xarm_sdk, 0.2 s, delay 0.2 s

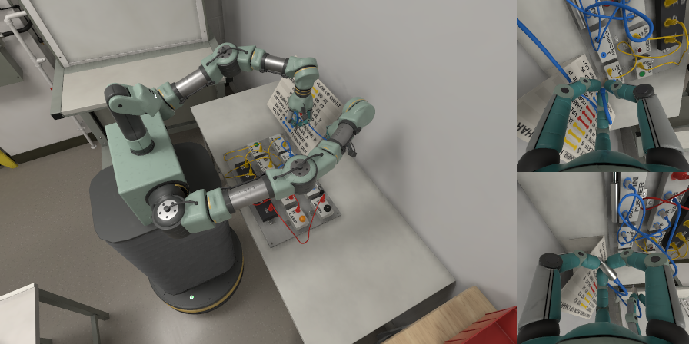R 661 -102 221, 0 29 -96, -80 57 17, 12, tips 0 -13 131, 13 7 131, -12 6 131. L 590 38 245, 0 0 -100, -99 -15 0, 7, tips 0 11 145, 10 -6 144, -9 -6 145. Base. Camera 110 -621 1044, 24 52 -82, 91 -42 0
right.set_servo_cartesian([660.6, -102.4, 220.8, 169.7, 13.4, -127.9])
right.set_gripper_position(71)
right.move_thumb(0.0, -13.5, 130.9)
right.move_index(13.5, 7.3, 130.8)
right.move_middle(-11.6, 5.8, 131.3)
left.set_servo_cartesian([590.2, 37.5, 244.5, 179.9, 0.2, -81.3])
left.set_gripper_position(41)
left.move_thumb(0.0, 11.3, 144.7)
left.move_index(10.4, -5.7, 144.4)
left.move_middle(-9.4, -5.7, 144.7)
base.move(0.0, 0.0, 0.0)

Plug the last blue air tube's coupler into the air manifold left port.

right.set_servo_cartesian([658.4, -100.3, 204.1, 169.6, 13.4, -127.9])
right.set_gripper_position(0)
right.move_thumb(0.0, -11.5, 129.7)
right.move_index(2.4, 0.3, 122.0)
right.move_middle(-4.4, 8.4, 128.6)
left.set_servo_cartesian([588.5, 40.6, 150.3, 179.8, 0.1, -81.3])
left.set_gripper_position(128)
left.move_thumb(-1.0, -12.6, 128.7)
left.move_index(-18.8, 11.0, 120.4)
left.move_middle(19.4, 11.5, 119.8)
base.move(0.1, 0.1, 0.0)
